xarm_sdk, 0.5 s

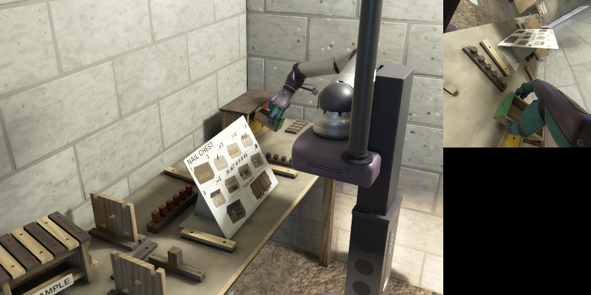R 455 -371 148, 37 1 -93, -3 100 0, 54, tips 15 11 124, 24 79 126, 6 79 125, -10 43 56, -22 42 51. Base. Camera -397 1360 930, 50 -75 -43, -84 -54 -3
arm.set_servo_cartesian([455.2, -371.5, 147.9, -179.9, 21.9, -178.2])
arm.set_gripper_position(474)
arm.move_thumb(15.2, 10.6, 124.4)
arm.move_index(23.9, 79.2, 125.6)
arm.move_middle(6.1, 78.9, 125.4)
arm.move_ring(-10.1, 42.7, 56.0)
arm.move_little(-22.0, 41.7, 50.7)
base.move(0.0, 0.0, 0.0)

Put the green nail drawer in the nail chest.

arm.set_servo_cartesian([459.9, -360.0, 146.3, -180.4, 14.4, -184.3])
arm.set_gripper_position(345)
arm.move_thumb(15.5, 22.7, 123.4)
arm.move_index(23.4, 74.1, 125.2)
arm.move_middle(5.8, 71.7, 124.1)
arm.move_ring(-10.5, 42.1, 56.6)
arm.move_little(-21.7, 41.7, 50.6)
base.move(0.1, 0.2, 0.0)
